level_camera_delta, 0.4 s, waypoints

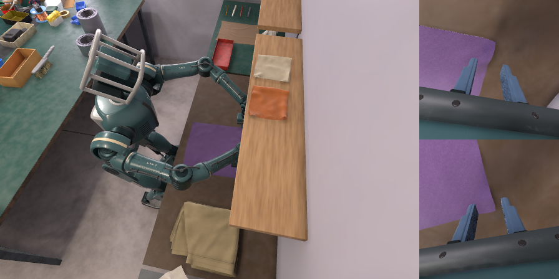R 173 1103 494, 10 99 -2, 98 -11 -16, 38. L 218 1105 755, 11 99 -2, 98 -11 -16, 38. Base. Camera 1929, 0 85 53, 100 0 0

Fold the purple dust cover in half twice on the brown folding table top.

R500529506503498513500 L493529501502498515500 B500500500
